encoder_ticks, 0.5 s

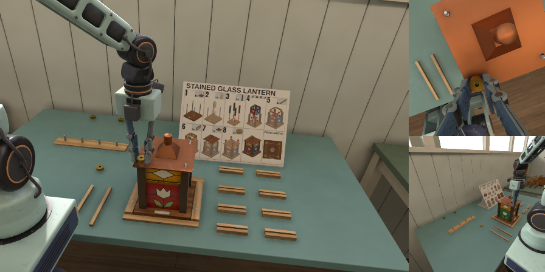R joints -1 -7 -45 131 -6 53 147, 241 -223 211, 0 0 -100, -12 -99 0, 23. Torso joints 357. Base. Camera -375 -400 657, 86 2 -51, 7 -99 8
2039,1973,1538,3543,1982,2653,3716,23,357,0,0,2048

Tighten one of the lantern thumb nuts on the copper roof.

2042,1966,1540,3542,1977,2653,3725,33,357,0,0,2048
